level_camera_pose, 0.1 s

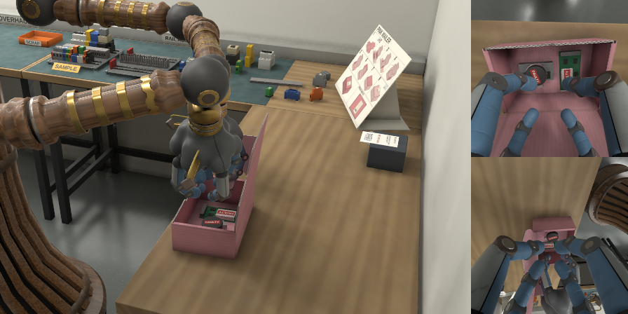R -43 594 945, -1 93 36, -52 -31 79, 30, tips 0 -25 179, 25 0 179, 0 25 179, -25 0 179. L -29 717 1160, 4 100 -2, -49 4 87, 61, tips 0 41 178, 40 0 178, 0 -40 178, -41 0 178. Base. Camera 1707, 1 49 87, 100 -2 0
R489648486499593536448469579030t500500500i500500500m500500500r500500500 L493679540504600498451504587061t500500500i500500500m500500500r500500500 B500500500

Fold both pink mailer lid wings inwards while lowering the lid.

R499649487498593535448469580029 L495673546506600496456507590042t500489501i489500500m500511501r510500501
